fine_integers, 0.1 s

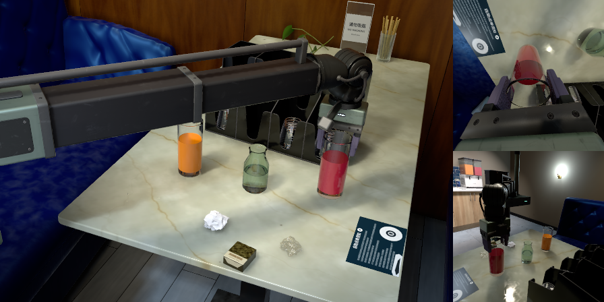R 697 -579 174, 0 0 -100, 0 100 0, 62. Base. Camera -345 -692 752, 81 29 -51, 37 -93 5
69724,-57871,17400,13,31402,-28,6216,0,0,0

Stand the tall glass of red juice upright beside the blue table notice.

69706,-57835,14550,13,31394,-51,5210,-1,12,0
